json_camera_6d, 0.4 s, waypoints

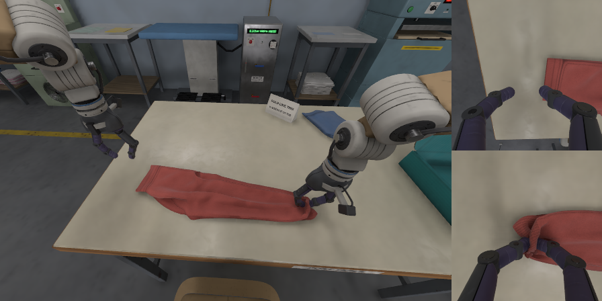R 228 146 463, -4 70 72, -100 -7 1, 0, tips 0 -1 144, 0 16 145. L -301 11 492, 0 70 71, 100 4 -4, 34, tips 0 26 146, 0 -25 147. Base. Camera 454, 0 -70 -71
{"right": {"position": [0.228, 0.146, 0.463], "rotation": [-0.061, 0.714, -0.698, -0.997, -0.072, 0.013], "gripper": 0.000, "thumb": [0.000, -0.001, 0.144], "index": [0.000, 0.016, 0.145]}, "left": {"position": [-0.301, 0.011, 0.492], "rotation": [0.053, -0.710, 0.702, 0.999, 0.036, -0.038], "gripper": 0.034, "thumb": [0.000, 0.026, 0.146], "index": [0.000, -0.025, 0.147]}, "base": [0.000, 0.000, 0.000]}

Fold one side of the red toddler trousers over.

{"right": {"position": [0.217, 0.125, 0.445], "rotation": [-0.061, 0.715, -0.697, -0.997, -0.072, 0.013], "gripper": 0.000, "thumb": [0.000, 0.025, 0.125], "index": [0.000, -0.023, 0.121]}, "left": {"position": [-0.300, 0.011, 0.491], "rotation": [0.039, -0.713, 0.700, 0.999, 0.025, -0.030], "gripper": 0.034, "thumb": [0.000, 0.026, 0.146], "index": [0.000, -0.025, 0.147]}, "base": [0.000, 0.000, 0.000]}
